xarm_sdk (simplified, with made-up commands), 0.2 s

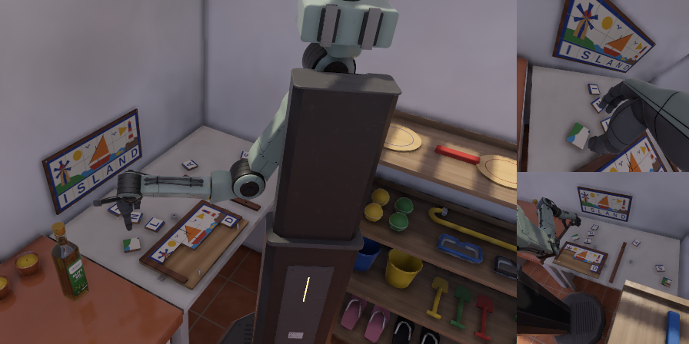R 115 581 141, 1 0 -100, 95 31 1, 67, tips 20 13 149, 31 99 150, 8 99 150, -14 48 79. Base. Camera -954 224 1145, 81 -6 -59, -1 -100 8
arm.set_servo_cartesian([114.7, 581.2, 141.2, 179.6, 0.1, 107.8])
arm.set_gripper_position(493)
arm.move_thumb(19.6, 13.2, 148.9)
arm.move_index(30.9, 98.8, 149.7)
arm.move_middle(8.0, 99.2, 149.9)
arm.move_ring(-13.8, 48.4, 79.3)
base.move(0.0, 0.0, 0.0)

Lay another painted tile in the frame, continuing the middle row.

arm.set_servo_cartesian([114.5, 581.4, 116.6, 179.6, 0.1, 107.8])
arm.set_gripper_position(496)
arm.move_thumb(19.7, 12.8, 148.9)
arm.move_index(30.9, 99.0, 149.7)
arm.move_middle(7.9, 98.9, 149.9)
arm.move_ring(-13.8, 48.4, 78.9)
base.move(0.1, 0.0, 0.0)
